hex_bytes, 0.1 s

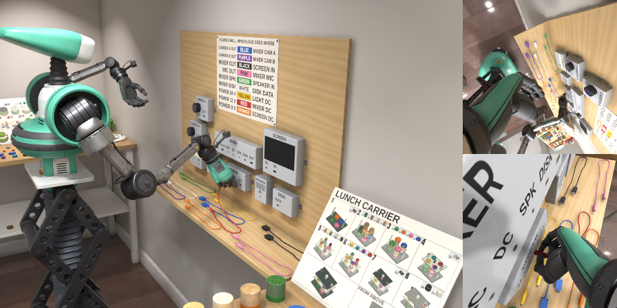R 0 631 1773, 23 75 63, 55 43 -72, 0, tips 16 36 105, 18 57 109, 6 45 63, -10 43 56, -22 42 50. L -379 329 2045, 77 21 -60, 5 -96 -27, 20, tips 15 -29 124, 21 -64 125, 4 -65 125, -12 -65 122, -28 -67 109. Base. Camera 737, 0 28 96, 100 -1 0

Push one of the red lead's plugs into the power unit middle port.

7FB7FD803800800800F9E7FD7EF8027FF80F804800800800800800800800800800800800800800800800C9E800800800800800800800800800800800800800800800800800800
